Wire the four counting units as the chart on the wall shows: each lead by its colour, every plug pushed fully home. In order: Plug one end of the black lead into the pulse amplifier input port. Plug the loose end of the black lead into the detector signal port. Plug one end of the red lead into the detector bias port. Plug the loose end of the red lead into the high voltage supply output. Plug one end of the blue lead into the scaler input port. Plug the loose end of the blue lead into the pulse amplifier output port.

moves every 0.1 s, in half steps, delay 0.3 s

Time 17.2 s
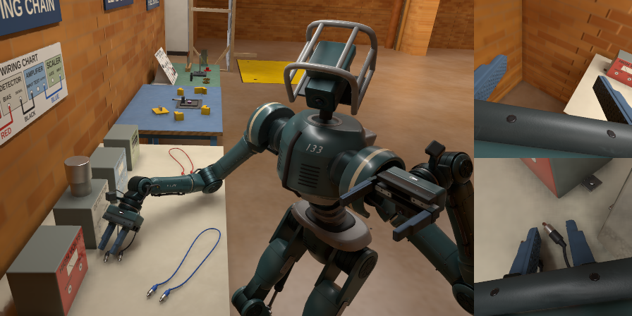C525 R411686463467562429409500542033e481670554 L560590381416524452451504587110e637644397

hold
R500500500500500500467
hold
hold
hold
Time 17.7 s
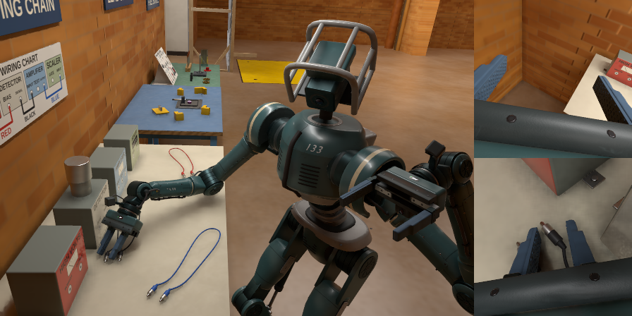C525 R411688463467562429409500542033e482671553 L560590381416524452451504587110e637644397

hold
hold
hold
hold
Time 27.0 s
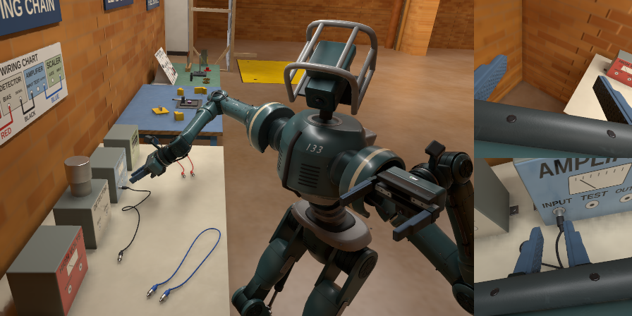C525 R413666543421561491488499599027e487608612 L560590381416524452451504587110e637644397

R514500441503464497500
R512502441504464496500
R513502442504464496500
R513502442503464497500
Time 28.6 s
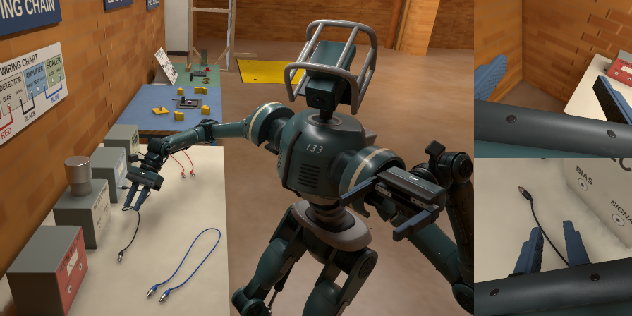C525 R423668494473571435407497536027e475640594 L560590381416524452451504587110e637644397

R493518453503466497500
R493516456503468497500
R495512466503474497500
R496510476501482499500
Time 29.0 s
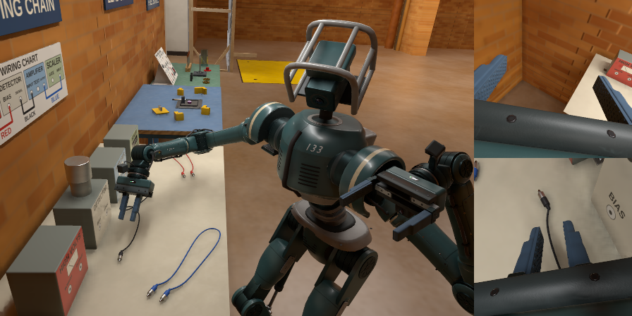C525 R421672483492573432401499510027e470645581 L560590381416524452451504587110e637644397

R499506487
R500502497500498500500
hold
hold
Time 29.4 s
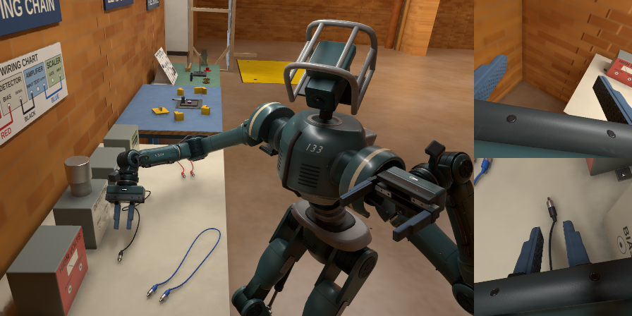C525 R421674477503574433400500496027e467646572 L560590381416524452451504587110e637644397

R500512483500496500500
R502526467500492500500
R502534456500490500500
R502538453500490500500
R503536463
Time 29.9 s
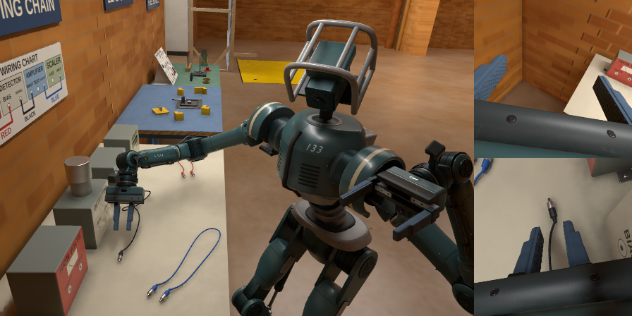C525 R421677474505574433400500492027e466647568 L560590381416524452451504587110e637644397

R502530476500496500500
R501528484
R501524487
R501516493
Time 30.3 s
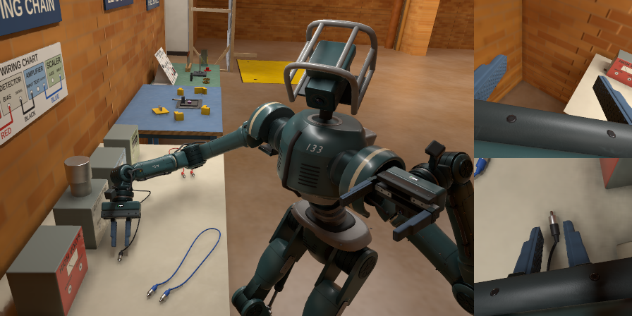C525 R421684467509574433401500487027e466650560 L560590381416524452451504587110e637644397

hold
hold
R499500501500500500473
hold
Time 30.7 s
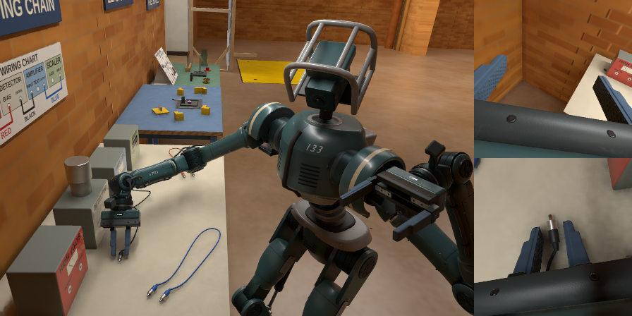C525 R422688464509574433401500486027e466651558 L560590381416524452451504587110e637644397

R500500500
hold
hold
hold
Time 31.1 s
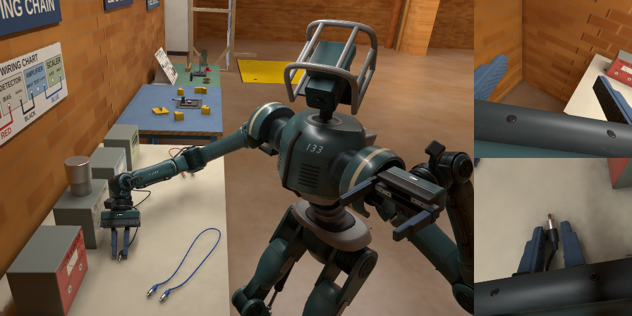C525 R421688465509574433401500486013e466651558 L560590381416524452451504587110e637644397

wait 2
R501492501500510500500
R503482506500518500500
R506474511500526500500
R506470514500532500500
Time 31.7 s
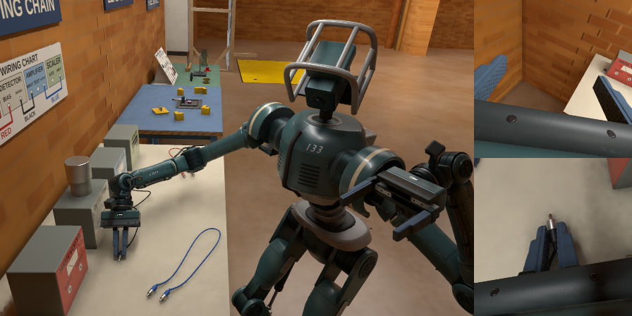C525 R422687465507574433401500489011e466651559 L560590381416524452451504587110e637644397

R504470518500536500500
R501474521500536500500
R500478525500536500500
R498482527500536500500
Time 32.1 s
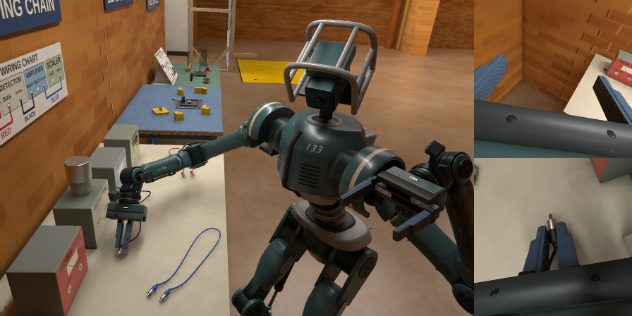C525 R423681468492574433401500512011e467650568 L560590381416524452451504587110e637644397

R497484531500538500500
R496490535500538500500
R493494541500536500500
R491498542500536500500
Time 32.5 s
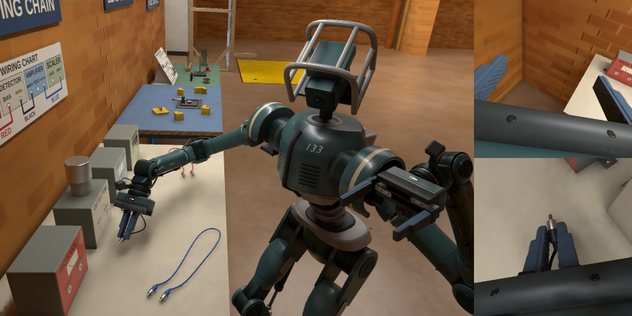C525 R422677474474574438408500539012e469649575 L560590381416524452451504587110e637644397

R490498544500536500500
R491500545500538500500
R491500545500538500500
R491500545501536501500
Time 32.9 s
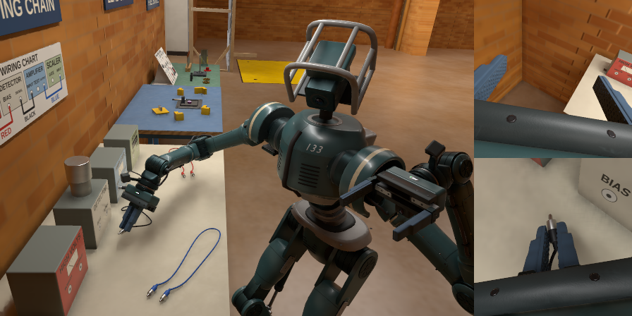C525 R421676483458574447422500563012e472649581 L560590381416524452451504587110e637644397

R490500547500536500500
R491500548500536500500
R490500544501536499500
R486500540501538499500
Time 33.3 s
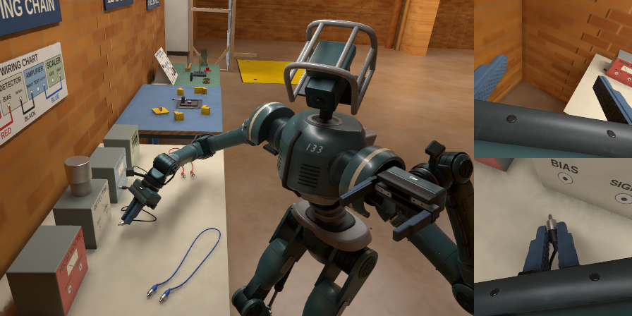C525 R419676493445574461442500582012e474649584 L560590381416524452451504587110e637644397

R483504534500538500500
R479504530501536501500
R477506523501534501500
R476506515500534500500
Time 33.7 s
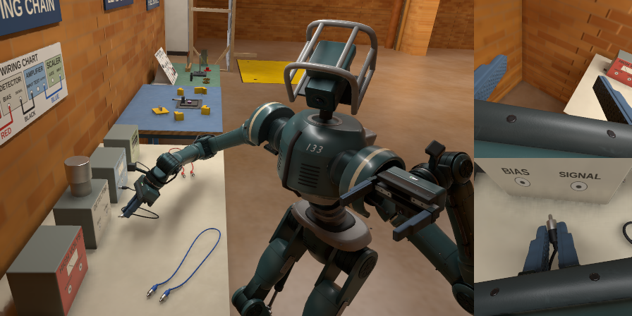C525 R416676502436574478467500595012e475651584 L560590381416524452451504587110e637644397

R479504510500528500500
R484502504500518500500
R493502501500510500500
hold
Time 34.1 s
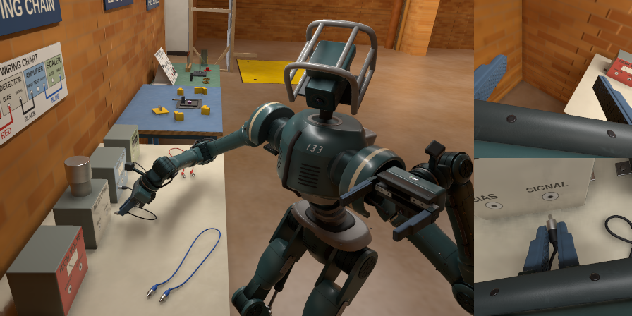C525 R410677506433574494491500600012e473653578 L560590381416524452451504587110e637644397

R500500500
hold
R499500499
R492498497
R484496496
R483496497
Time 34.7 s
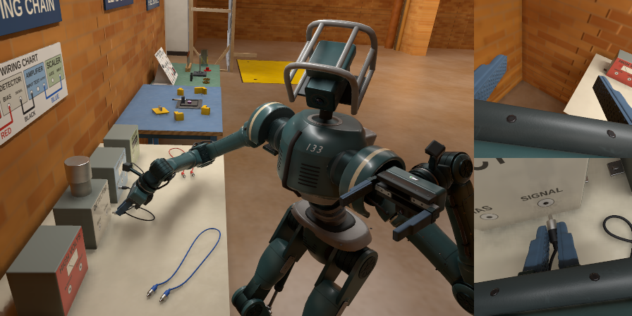C525 R409678506433574497496500600012e473654576 L560590381416524452451504587110e637644397

R484498499
R483498500
R482500498
R480500500
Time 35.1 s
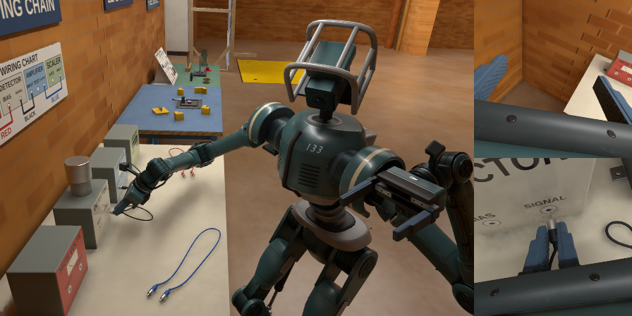C525 R406677505433574497496500600012e472654574 L560590381416524452451504587110e637644397

R477500500e492490497
hold
hold
R494500500
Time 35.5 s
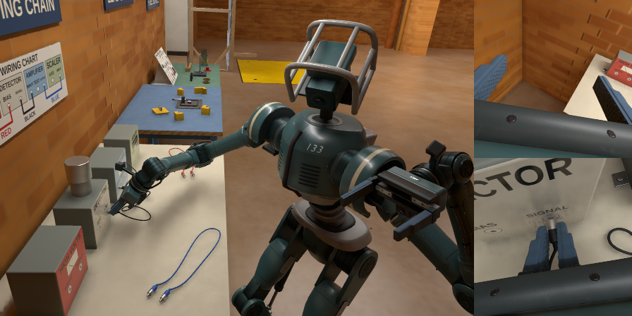C525 R403677505434575497496500600012e471653573 L560590381416524452451504587110e637644397

R501500501e497490508
hold
R501498501
hold
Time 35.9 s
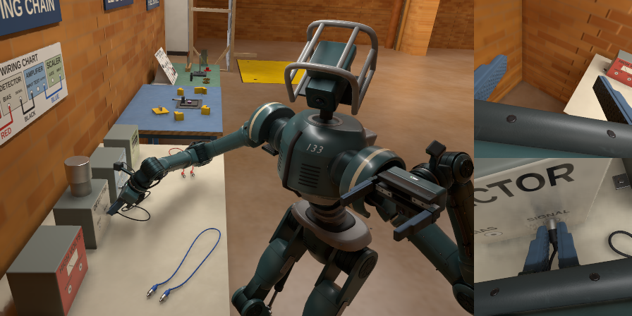C525 R403677505433574497496500600012e470651574 L560590381416524452451504587110e637644397

hold
R501498501500500500515
hold
hold
hold
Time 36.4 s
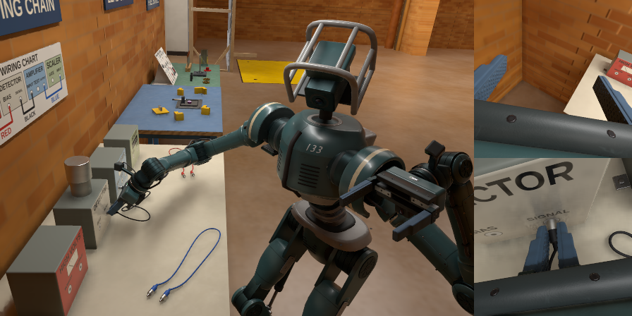C525 R403677505433574497495500600013e470651574 L560590381416524452451504587110e637644397

R508492500
R525474500
R541456507
R555444519500496500500
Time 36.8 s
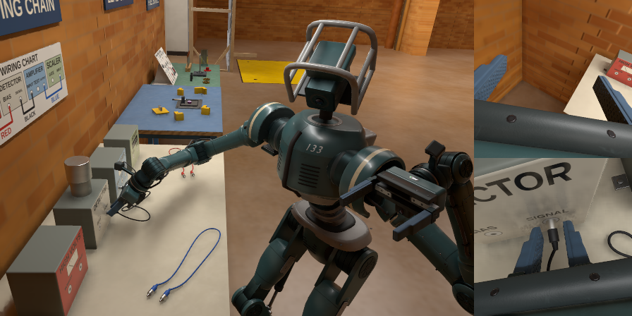C525 R404676505433574497495500600027e470651575 L560590381416524452451504587110e637644397

R555452538501486499500
R544472561501474499500
R532490572501466499500
R528498574500466500500
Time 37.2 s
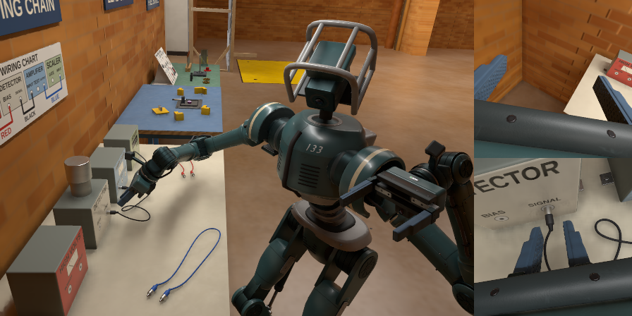C525 R416665511433574492488500599027e471647583 L560590381416524452451504587110e637644397

R525500571500468500500
R524500564501470499500
R524500561501470499500e556316546
R524500567501470499500
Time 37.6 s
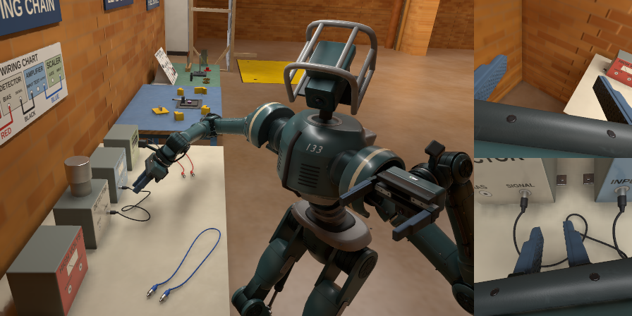C525 R421665526436574478467499594027e483624608 L560590381416524452452504587110e637644397

R526500581499468499500e568334495
R531502585500464497500
R528498582500464500500
R525496579499464501500e499380414
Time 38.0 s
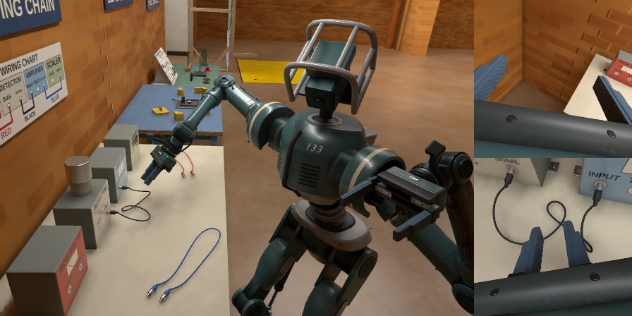C525 R427665541443575465446499584027e496587613 L560590381416524452451504587110e637644397

R528498582500464500500e485418419
R532500584500462497500e483460449
R532502586499462499500e485490479
R534506588500462500500e486508497
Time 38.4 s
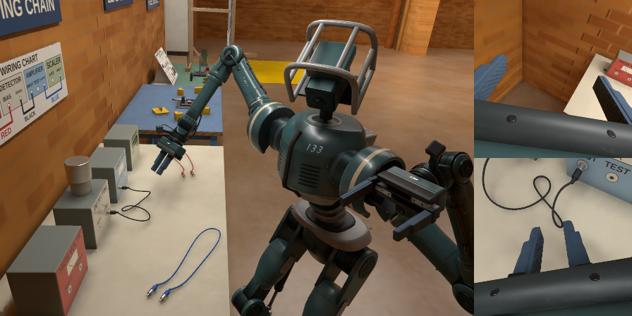C525 R433665560454575452426499567027e499561598 L560590381416524452451504587110e637644397

R534510585501462499500e484520510
R534512585500462497500
R532518586500464497500e472538514
R531524585501464499500e455544503
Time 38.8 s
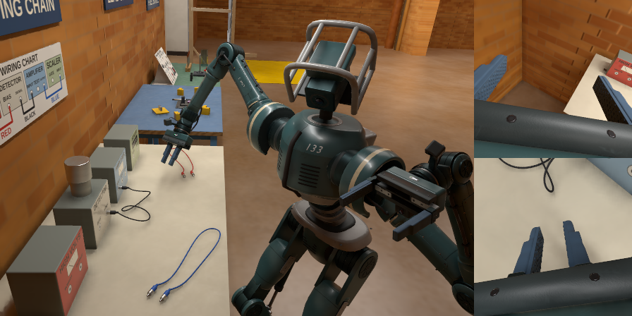C525 R441666582473575440408499540027e495562596 L560590381416524452451504587110e637644397

R531526582500464500500e446552500
R526526575500468500500e456556507
R522524560500474500500e470552510
R515516538500482500500e480536506
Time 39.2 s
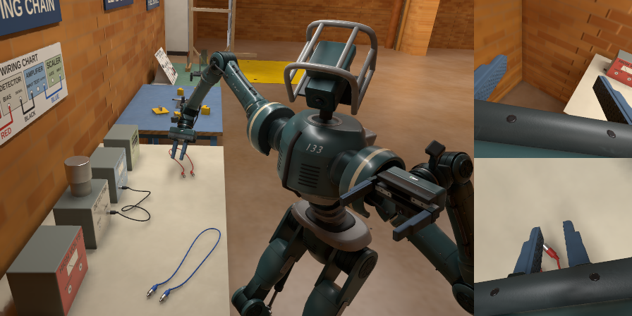C525 R447670598488575435402500517027e487572598 L560590381416524452451504587110e637644397

R506508517
R501502504
hold
hold
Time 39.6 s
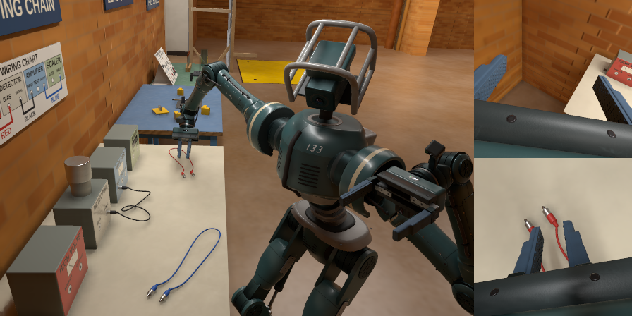C525 R450674608497575434400500503027e482580599 L560590381416524452451504587110e637644397

R499500499
hold
R499500499
R497500500
R497500500
hold
